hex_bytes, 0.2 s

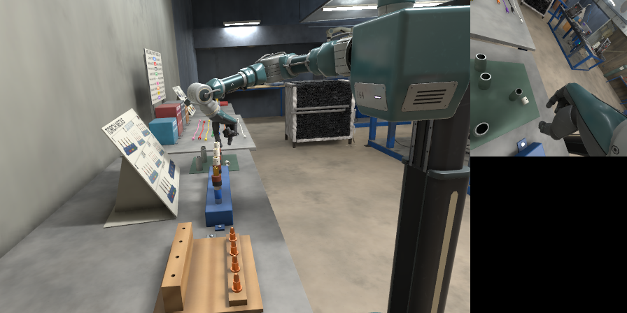R -54 265 1075, 4 100 -5, 71 1 71, 18, tips 15 24 125, 15 70 125, 7 44 74, -10 40 66, -21 39 60. Base. Camera 1180, -2 29 96, 100 5 0

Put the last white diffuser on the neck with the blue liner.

92A90396283E7FAB27CFF800800800800800800800800800800800800800800800800800800
